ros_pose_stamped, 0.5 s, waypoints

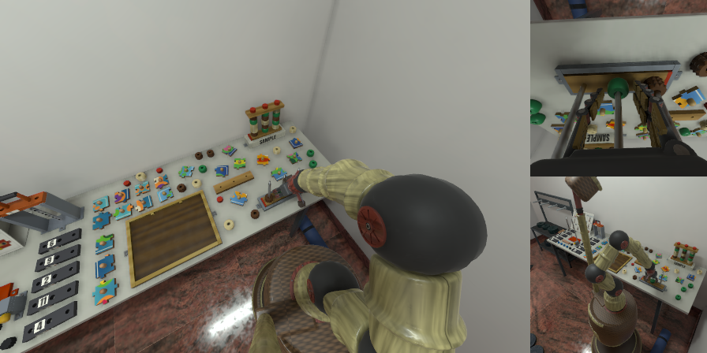R 459 25 57, 39 13 -91, -32 95 0, 60. Base. Head -9 56. Camera 44 180 831, 55 -9 -83, -16 -99 0
pose: {position: {x: 0.4594, y: 0.0247, z: 0.0566}, orientation: {x: -0.157, y: 0.964, z: 0.032, w: 0.210}}
gripper: {position: 0.0605}
base: {forward: 0.0000, left: 0.0000, turn_left: 0.000}
head: {pan: -0.159, tilt: 0.977}

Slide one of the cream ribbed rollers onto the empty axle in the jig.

pose: {position: {x: 0.4017, y: 0.0294, z: 0.1177}, orientation: {x: -0.182, y: 0.960, z: 0.039, w: 0.208}}
base: {forward: -0.0001, left: 0.0001, turn_left: 0.000}
